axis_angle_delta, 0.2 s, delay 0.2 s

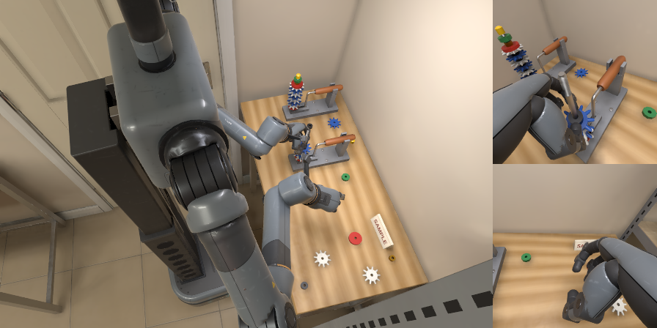R 414 -156 159, 12 37 -92, 82 -57 -12, 17, tips 17 23 108, 26 69 109, 6 44 75, -13 40 66. L 439 53 122, 28 -31 -91, -61 -78 8, 9, tips 17 -28 108, 25 -62 109, 6 -44 66, -13 -42 59. Base. Camera 72 -495 1129, 13 47 -87, 95 -30 -2

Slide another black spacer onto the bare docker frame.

right position: 0.0 0.0 0.0; gripper: 1.7; thumb: 0.0 0.0 0.0; index: 0.0 0.0 0.0; middle: 0.0 0.0 -0.1; ring: 0.0 0.0 0.0
left position: 0.0 0.0 0.0; gripper: 1.6; thumb: 0.0 0.5 0.0; index: 0.0 -0.6 0.0; middle: 0.0 -0.1 0.0; ring: 0.0 0.0 0.0
base: 0.0 0.0 0.0
